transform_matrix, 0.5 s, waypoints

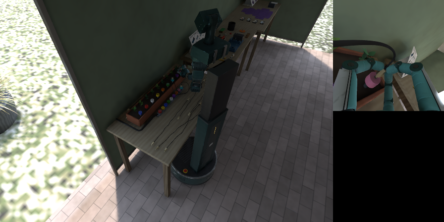R 576 -310 972, 90 -43 1, -42 -87 26, 6, tips 0 -20 137, 3 2 135, -8 5 134. Base. Camera -680 911 2154, 53 -43 -73, -63 -77 -1
matrix: 0.101 -0.422 0.901 0.576 0.241 -0.868 -0.433 -0.310 0.965 0.261 0.014 0.972; gripper: 0.006; thumb: 0.000 -0.020 0.137; index: 0.003 0.002 0.135; middle: -0.008 0.005 0.134
base: 0.000 0.000 0.000

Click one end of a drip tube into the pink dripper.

matrix: 0.102 -0.422 0.901 0.576 0.240 -0.869 -0.434 -0.310 0.965 0.260 0.012 0.951; thumb: 0.000 0.005 0.118; index: -0.014 -0.011 0.111; middle: 0.010 -0.009 0.112
